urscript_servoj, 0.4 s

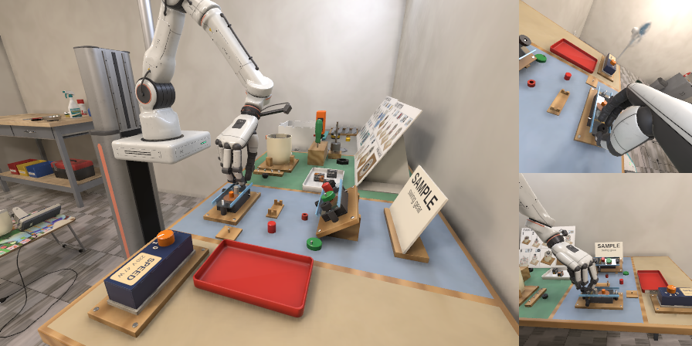R joints 3 23 121 -63 64 117, 492 -160 71, 0 0 -100, -25 -97 0, 23, tips 22 45 176, 33 89 178, 9 88 177, -14 57 92, -30 56 83. Torso joints 559. Base. Camera 775 -805 340, -31 89 -34, 95 32 -3
servoj([0.0600, 0.3938, 2.1171, -1.1068, 1.1198, 2.0445])
rq_move(212)
set_thumb([0.022, 0.045, 0.176])
set_index([0.033, 0.089, 0.178])
set_middle([0.009, 0.088, 0.177])
set_ring([-0.014, 0.057, 0.092])
set_little([-0.030, 0.056, 0.083])
set_torso([0.559])
set_base([0.000, 0.000, 0.0000])

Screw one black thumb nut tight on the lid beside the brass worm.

servoj([0.0866, 0.2720, 2.3173, -1.3511, 0.7962, 2.0321])
rq_move(220)
set_thumb([0.022, 0.043, 0.177])
set_index([0.034, 0.083, 0.178])
set_middle([0.009, 0.081, 0.178])
set_ring([-0.014, 0.057, 0.094])
set_little([-0.030, 0.055, 0.085])
set_base([0.000, 0.000, -0.0003])
